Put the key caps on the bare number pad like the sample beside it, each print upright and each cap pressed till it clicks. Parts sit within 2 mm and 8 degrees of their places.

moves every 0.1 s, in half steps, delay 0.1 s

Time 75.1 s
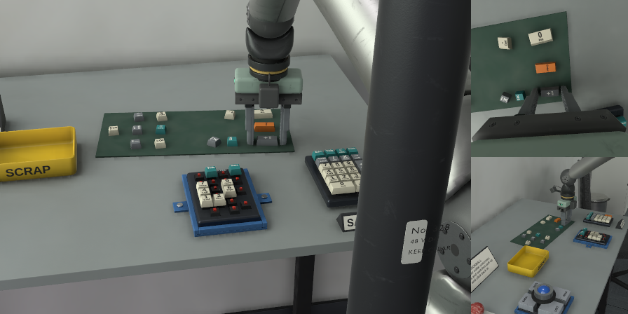C531 R514659532500600500600500500045e524551457

R500500500
hold
hold
R500500500500500500495
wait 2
R500492500500502500500
R499482497500508500500
R496468488500520500500
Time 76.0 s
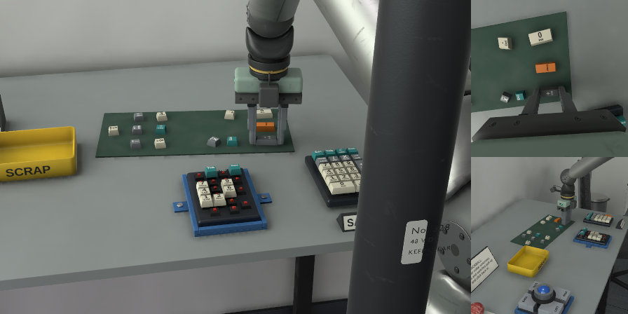C531 R514659532500600500600500499037e524551457

R493460474500536500500
R488460453500552500500
R484468431498566499500
R478480414498576499500
R473492404500582500500
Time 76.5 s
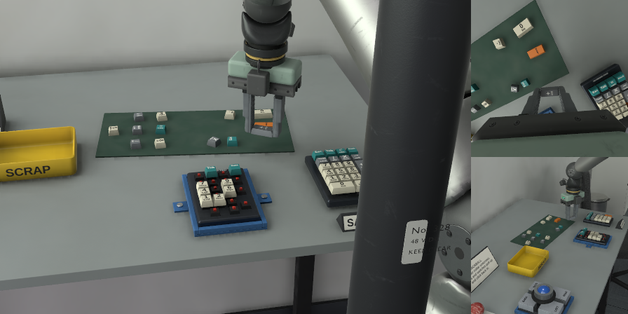C531 R512650524500600500594500466037e519540448

R473498399500582500500
R475500400497578501500e459466428
R477500410497570501500e463474434
R480502424498560499500e474478447
R487506446498542499500e482486463
